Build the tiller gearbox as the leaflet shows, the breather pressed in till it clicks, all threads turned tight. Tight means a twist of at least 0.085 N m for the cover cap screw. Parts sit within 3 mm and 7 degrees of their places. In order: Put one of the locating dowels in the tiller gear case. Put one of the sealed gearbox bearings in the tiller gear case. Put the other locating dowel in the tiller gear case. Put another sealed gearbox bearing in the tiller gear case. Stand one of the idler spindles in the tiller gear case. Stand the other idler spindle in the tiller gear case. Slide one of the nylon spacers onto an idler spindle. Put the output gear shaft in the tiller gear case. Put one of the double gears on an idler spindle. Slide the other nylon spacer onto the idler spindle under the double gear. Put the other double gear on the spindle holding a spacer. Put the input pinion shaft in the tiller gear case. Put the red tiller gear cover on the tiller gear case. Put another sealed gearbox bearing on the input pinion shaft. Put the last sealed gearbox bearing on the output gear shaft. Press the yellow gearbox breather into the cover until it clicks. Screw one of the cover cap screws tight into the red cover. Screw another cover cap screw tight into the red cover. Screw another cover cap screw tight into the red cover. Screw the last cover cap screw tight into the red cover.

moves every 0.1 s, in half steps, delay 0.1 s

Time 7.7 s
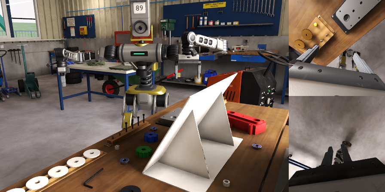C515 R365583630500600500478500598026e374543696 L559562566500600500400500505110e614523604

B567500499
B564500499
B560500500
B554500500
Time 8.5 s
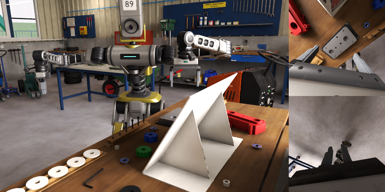C515 R353583584500600500478500598026e363543652 L547562518500600500400500505110e603523559

B519500500
B510500500
B502500502
B499500507
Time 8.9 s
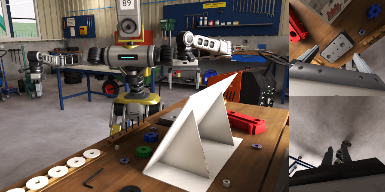C515 R351583577500600500478500598026e362543647 L545562512500600500400500505110e602523554

B499500515
B500500524
R501500498 B501500533
L502500501 B501500541
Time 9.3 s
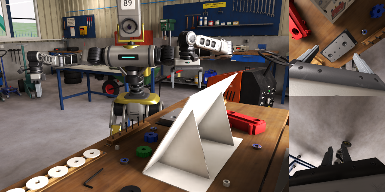C515 R354583570500600500473500596026e360543639 L551562516500600500400500500110e606523562

R501500498 L502500501 B501500548
B500500554
B500500560
B500500566
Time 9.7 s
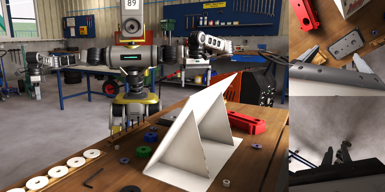C515 R361583551500600500459500591026e357543618 L564562527500600500401500485110e612523582

R501500498 B500500571
R501500498500498500500 L502500501 B500500575
B500500578
L499500502500498500500 B500500581
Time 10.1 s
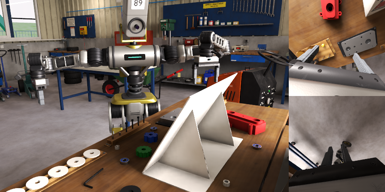C515 R378583525500600500439500580026e359543589 L581562546500600500407500464110e616523611

B500500583
L500500500 B500500584
B500500583
B500500582
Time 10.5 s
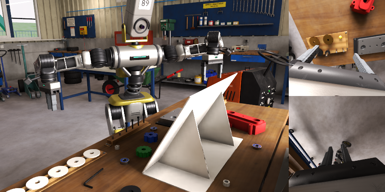C515 R402583501500600500422500562026e369543559 L594562572500600500419500441110e612524644

B500500581
B500500579
B500500575
B500500571
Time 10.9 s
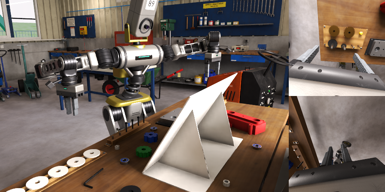C515 R431583485500600500409500542026e384543533 L601562599500600500435500424110e601524673

B500500566
B500500561
B500500554
B500500547
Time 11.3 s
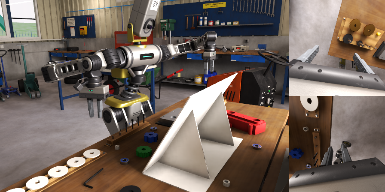C515 R457583477500600500403500523026e401543516 L601562622500600500451500413110e587524693

L501500498 B500500540
R497500501 B500500533
B500500525
B500500516
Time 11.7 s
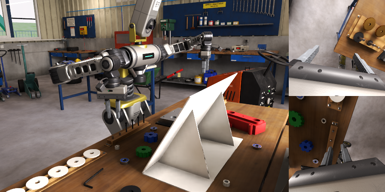C515 R472583475500600500401500512026e411543508 L599562635500600500461500408110e579523703

R498500499500502500500 L499500497500502500500 B500500508
hold
hold
hold
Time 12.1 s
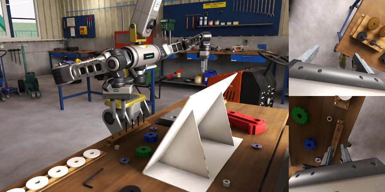C515 R474583475500600500401500511026e412543507 L599562637500600500463500407110e577523704

hold
R501516498
R501534496
R501556492
